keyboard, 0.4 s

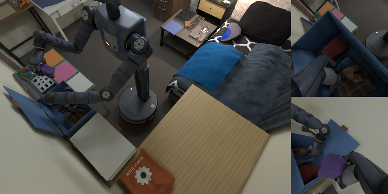R -682 806 579, -7 93 -37, -16 -38 -91, 20, tips 15 29 125, 21 64 126, 4 64 125, -13 59 122, -28 60 109. L -546 988 386, 34 88 -31, 65 -47 -60, 0, tips 15 -38 125, 20 -52 126, 5 -50 126, -12 -47 121, -28 -49 110. Base. Camera 1310, -3 90 44, 100 3 0

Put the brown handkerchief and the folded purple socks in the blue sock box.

R> x4 L> a3 f4 w2 q1
